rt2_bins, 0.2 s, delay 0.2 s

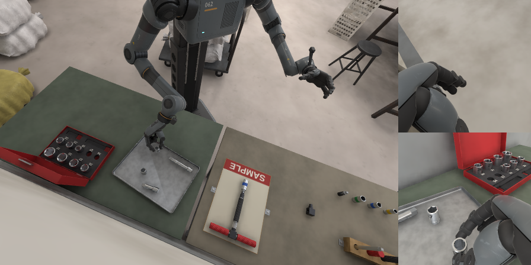R 413 -446 63, 55 -11 -83, -32 -94 -9, 7, tips 15 29 123, 25 61 125, 6 44 69, -13 40 60. L 560 233 342, 27 -95 17, -93 -31 -20, 96, tips 17 13 122, 29 -106 123, 6 -107 125, -18 -107 121. Base. Camera 767 -516 854, -37 32 -87, 49 87 11

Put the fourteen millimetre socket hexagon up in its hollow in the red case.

0 114 92 128 128 128 116 255 128 128 128 128 128 128 128 128 127 128 128 128 128 128 128 128 128 128 0 128 128 128 128 128 128 128 128 128 128 128 128 128 128 128
